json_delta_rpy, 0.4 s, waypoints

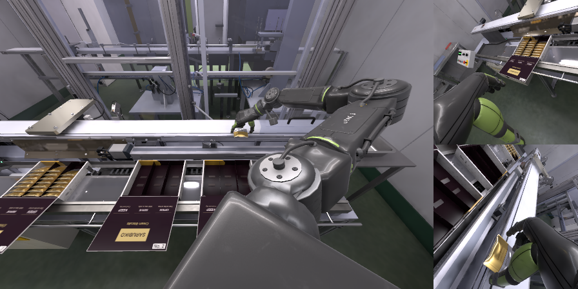R 277 -605 154, 13 -16 -98, 82 57 1, 55, tips 15 -1 124, 15 95 126, 7 43 74, -10 40 66, -21 39 60. L 449 252 360, 0 0 -100, -100 0 0, 96, tips 15 12 123, 21 -106 124, 4 -106 125, -13 -107 122, -28 -104 102. Base. Head -56 45. Camera 66 -69 624, 40 -59 -71, -83 -56 0

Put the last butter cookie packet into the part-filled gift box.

{"right": {"position": {"x": -4.9, "y": 6.7, "z": -16.0}, "rotation": {"roll": 0.2, "pitch": 0.1, "yaw": 0.0}, "thumb": {"thumb_x": 0.4, "thumb_y": -0.9, "thumb_z": 0.2}, "index": {"index_x": -0.1, "index_y": -0.1, "index_z": 0.0}, "middle": {"middle_x": 0.0, "middle_y": -0.2, "middle_z": -0.3}, "ring": {"ring_x": -0.1, "ring_y": 0.1, "ring_z": -0.7}, "little": {"little_x": 0.2, "little_y": 0.0, "little_z": 0.1}}, "left": {"position": {"x": 0.1, "y": -0.1, "z": 0.0}}, "base": {"forward": 0.0, "left": -0.1, "turn_left": 0.0}, "head": {"pan": 0.2, "tilt": 0.0}}
